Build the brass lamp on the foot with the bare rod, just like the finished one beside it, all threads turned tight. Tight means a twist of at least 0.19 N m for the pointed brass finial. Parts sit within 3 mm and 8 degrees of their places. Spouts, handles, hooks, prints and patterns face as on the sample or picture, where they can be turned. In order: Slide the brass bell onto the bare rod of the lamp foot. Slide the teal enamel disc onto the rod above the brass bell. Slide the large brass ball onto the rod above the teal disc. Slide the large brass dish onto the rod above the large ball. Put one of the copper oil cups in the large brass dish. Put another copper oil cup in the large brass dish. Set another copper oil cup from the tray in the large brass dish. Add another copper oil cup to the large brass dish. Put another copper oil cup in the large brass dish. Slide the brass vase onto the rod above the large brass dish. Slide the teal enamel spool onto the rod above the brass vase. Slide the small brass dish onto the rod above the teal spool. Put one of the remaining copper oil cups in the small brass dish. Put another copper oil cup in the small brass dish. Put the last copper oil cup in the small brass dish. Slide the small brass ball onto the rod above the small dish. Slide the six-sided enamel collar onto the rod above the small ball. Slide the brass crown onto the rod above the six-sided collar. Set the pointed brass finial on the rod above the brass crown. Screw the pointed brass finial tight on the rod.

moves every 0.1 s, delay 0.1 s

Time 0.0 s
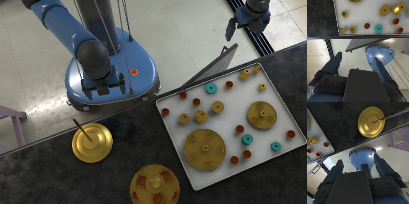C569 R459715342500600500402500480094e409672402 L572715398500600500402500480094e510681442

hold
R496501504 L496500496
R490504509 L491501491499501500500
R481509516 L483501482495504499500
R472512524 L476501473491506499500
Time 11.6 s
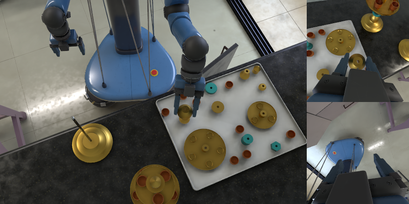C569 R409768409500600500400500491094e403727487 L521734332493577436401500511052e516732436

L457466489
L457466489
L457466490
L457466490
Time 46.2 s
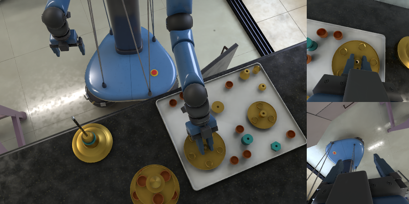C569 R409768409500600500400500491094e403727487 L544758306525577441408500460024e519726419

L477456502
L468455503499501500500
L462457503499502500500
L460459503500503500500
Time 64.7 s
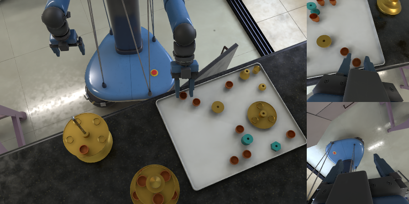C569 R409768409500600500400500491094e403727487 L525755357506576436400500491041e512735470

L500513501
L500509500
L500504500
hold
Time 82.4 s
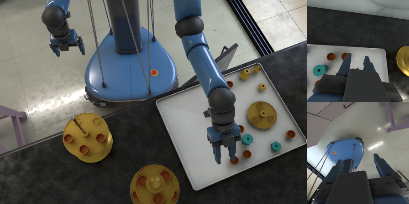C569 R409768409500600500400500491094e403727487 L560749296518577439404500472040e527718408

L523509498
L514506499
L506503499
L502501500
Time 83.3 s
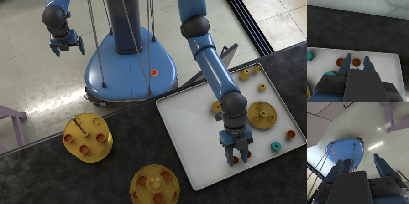C569 R409768409500600500400500491094e403727487 L569754295519577439405500470040e532716406

L500511501
L500512500
L500509500
L500504500
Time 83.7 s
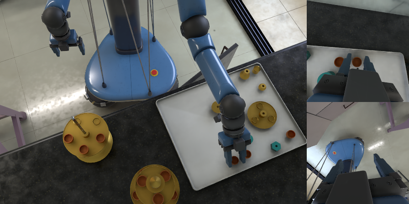C569 R409768409500600500400500491094e403727487 L569759296519577439405500470040e531716407

L500501500
hold
hold
L500500500500500500483
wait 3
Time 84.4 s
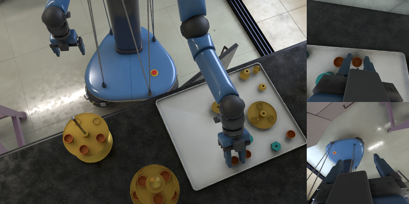C569 R409768409500600500400500491094e403727487 L569760295519577439405500470040e531716407

hold
hold
L500498500
L500492500
L498484501
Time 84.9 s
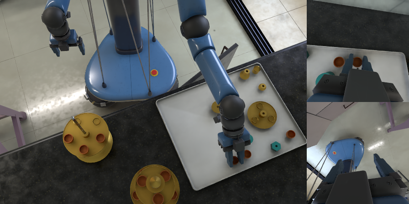C569 R409768409500600500400500491094e403727487 L569759295519577439405500470029e531716407

L488476503
L477473505
L464475508
L455480510
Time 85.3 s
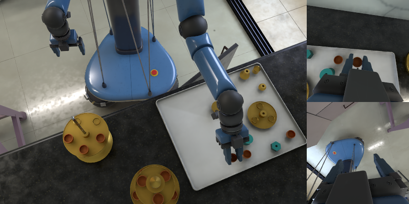C569 R409768409500600500400500491094e403727487 L564750296520577439405500470029e529718408

L451484511
L450487512
L450489512
L450489513
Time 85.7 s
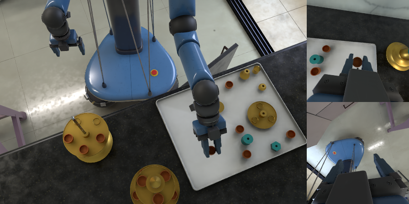C569 R409768409500600500400500491094e403727487 L543743301520577439405500470029e520722412

L451489513
L450488513
L450489514
L451488514
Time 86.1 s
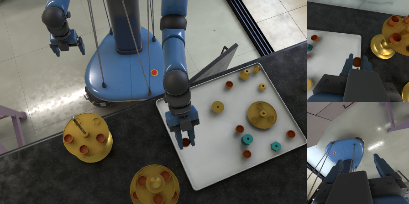C569 R409768409500600500400500491094e403727487 L522738306520577439405500470029e512724416

L451487514
L451487514
L452486514
L452485514
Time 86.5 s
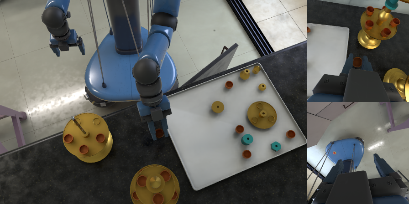C569 R409768409500600500400500491094e403727487 L500732312520577439405500470029e504724417

L451485514
L451486513
L451487512
L450488511
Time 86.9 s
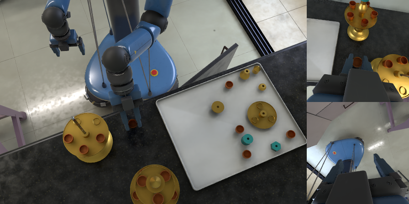C569 R409768409500600500400500491094e403727487 L478726318520577439405501470029e494722417

L449490510
L449492508
L449497505
L450502502
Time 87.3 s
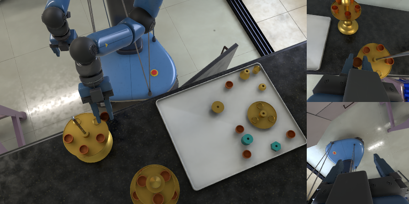C569 R409768409500600500400500491094e403727487 L456722322520577439405501470029e483717415

L457507499
L467510498
L478510497
L487509498
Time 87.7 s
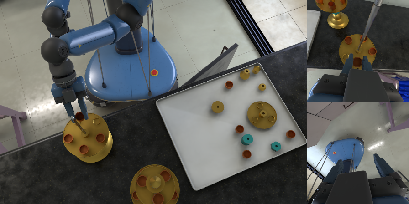C569 R409768409500600500400500491094e403727487 L437724322520577439405501470029e473711413

L494505499
hold
L500500500
hold
hold
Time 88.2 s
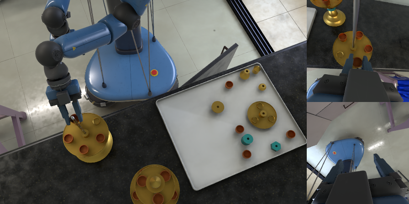C569 R409768409500600500400500491094e403727487 L433727321520577439405500470029e471710413

hold
L501503500
L501507500
L501507500
L500505500
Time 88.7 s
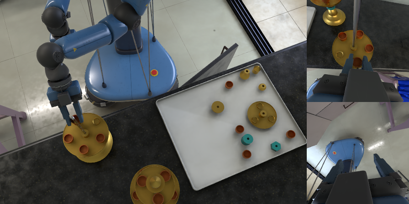C569 R409768409500600500400500491094e403727487 L433729321520577439405500470029e472711413

L500504500
L500504500
L500503500
L500502500
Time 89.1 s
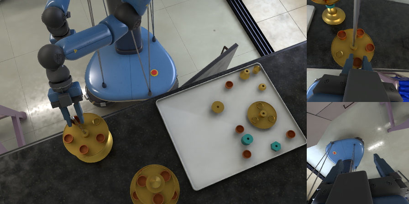C569 R409768409500600500400500491094e403727487 L433731321520577439405500470029e472711413

hold
hold
L500500500500500500511
hold
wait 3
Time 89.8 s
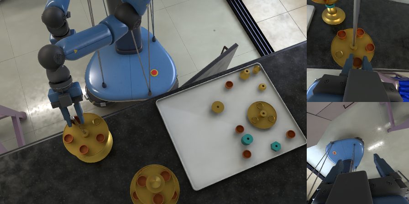C569 R409768409500600500400500491094e403727487 L433731321520577439405500470036e472711413

hold
L500495501
L500487501
L507480501
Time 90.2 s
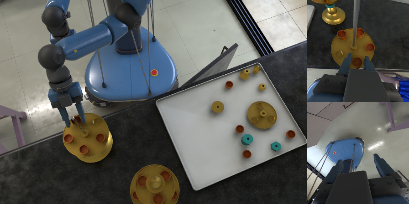C569 R409768409500600500400500491094e403727487 L433731321520577439405500470040e472711413

L518477502
L532480503
L544488505500499500500
L552496505
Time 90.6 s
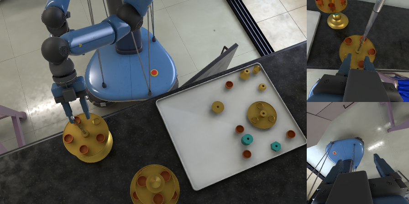C569 R408768409500600500400500491094e403727487 L441722322519577439405500470040e475713413

L554501504
L554505503500498500500
L554507502
L553509501
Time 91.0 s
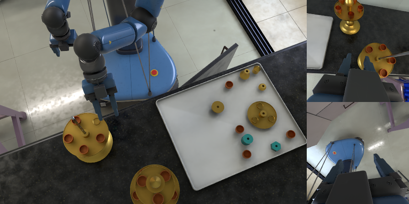C569 R409768409500600500400500491094e403727487 L464722324520577439405500469040e487720417

L553510500500499499500
L553511499500498499500
L552512498500498500500
L551512497
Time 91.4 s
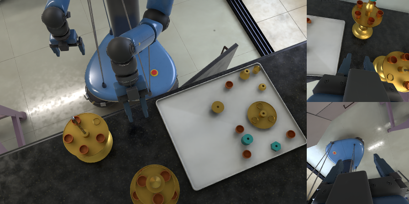C569 R409768409500600500400500491094e403727487 L488726325521577439406500467040e499726422

L552513497500499500500
L552513498500498500500
L552513498
L552514499500499499500
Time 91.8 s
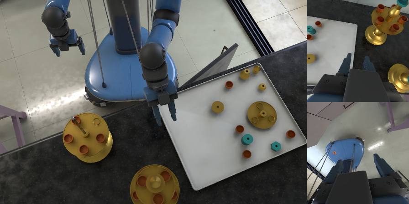C569 R409768409500600500400500491094e403727487 L510732324522577440406500465040e508729426

L552514499500498499500
L552514499
L551514499499499500500
L551515499499499500500
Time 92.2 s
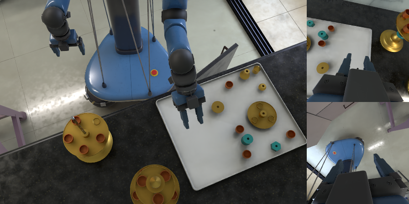C569 R409768409500600500400500491094e403727487 L533738324524577441407500463040e515730429

L552514499500498500500
L552514500
L551515500500498499500
L546514500
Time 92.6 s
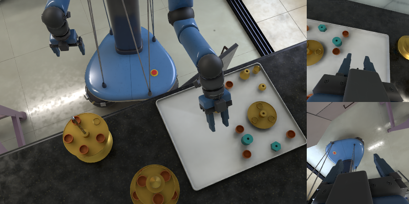C569 R409768409500600500400500491094e403727487 L556745324524577441408500462040e522730430

L540512501500499500500
L531510501
L520507501
L511504501
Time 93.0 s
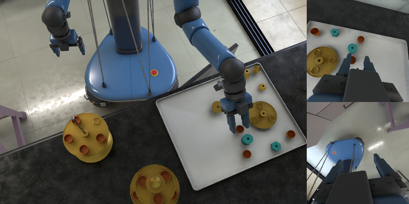C569 R409768409500600500400500491094e403727487 L574750324525577441408500460040e527729428

L504502500
L501500500
hold
hold
hold
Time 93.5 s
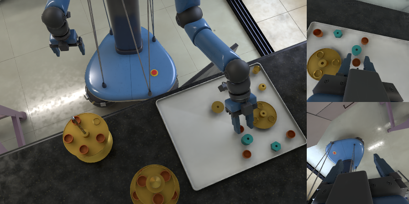C569 R409768409500600500400500491094e403727487 L577752324525577441408500460040e528728428

L499504500
L499508500
L500510500
L500511500
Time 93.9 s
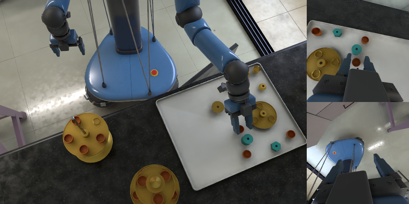C569 R409768409500600500400500491094e403727487 L577754324525577441408500460040e528729428

L500512501
L500511500
L500508500
L500503500
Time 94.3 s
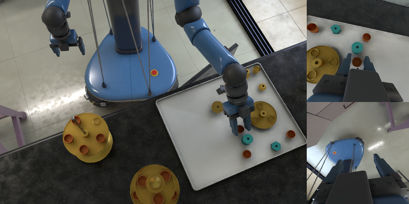C569 R409768409500600500400500491094e403727487 L577759324525577441408500460040e528729429

hold
L500500500
hold
hold
L500499500500500500483
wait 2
L500500500
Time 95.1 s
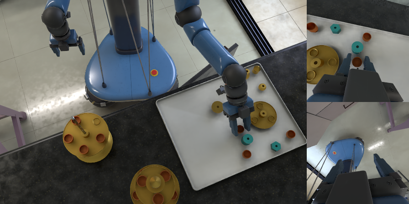C569 R409768409500600500400500491094e403727487 L577759324525577441408500460040e528729430

hold
hold
L500499500
L500492500
L499483500
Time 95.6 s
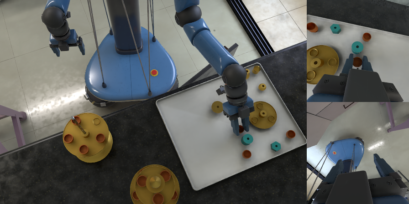C569 R409768409500600500400500491094e403727487 L577759324525577441408500460029e528729430

L493474500
L485469500
L471471500
L458476499
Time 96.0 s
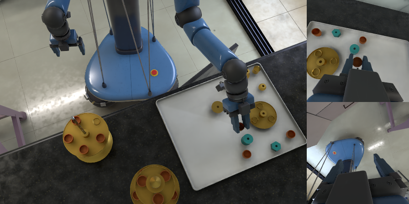C569 R409768409500600500400500491094e403727487 L574749324525577441408500460029e527729428

L450481499
L448484499
L448487500
L448489500
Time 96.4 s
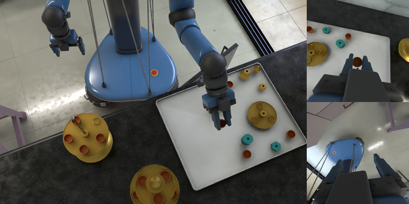C569 R409768409500600500400500491094e403727487 L553740324526577441408500460029e521729428

L448489500
L448489499
L448488499
L448489500
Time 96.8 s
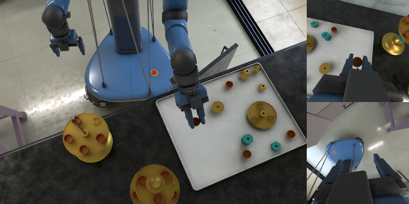C569 R409768409500600500400500491094e403727487 L530735323526577441408500460029e514729427

L447488500
L447488500
L448488500
L448487500
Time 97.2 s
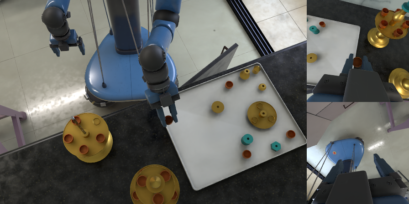C569 R409768409500600500400500491094e403727487 L507730323526577441408500460029e506728424

L448487500
L448488500
L448488500
L448489500
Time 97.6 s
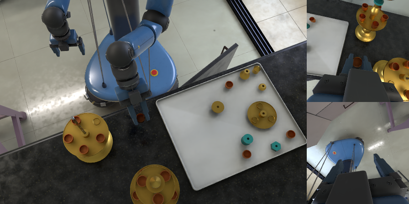C569 R409768409500600500400500491094e403727487 L484725322526577441408500460029e495724418

L447493500
L449498500
L456504500
L465509500
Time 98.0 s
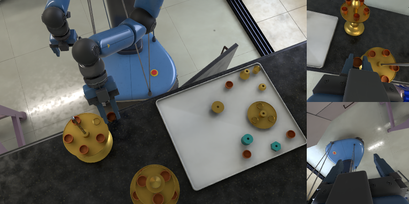C569 R409768409500600500400500491094e403727487 L461722322526577441408500460029e484717414

L477511500
L487510500
L495506500
hold
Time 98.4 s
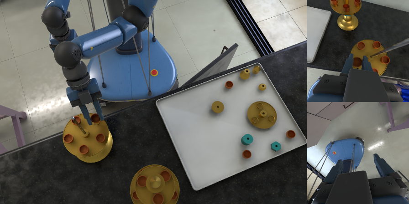C569 R409768409500600500400500491094e403727487 L450726321526577441408500460029e479715414

L500500500
L500500500
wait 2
L500503500
L500506501
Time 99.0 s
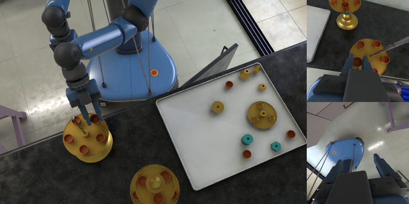C569 R409768409500600500400500491094e403727487 L450727321526577441408500460029e479715414

L500506501
L500505500
L500505500
L500505500
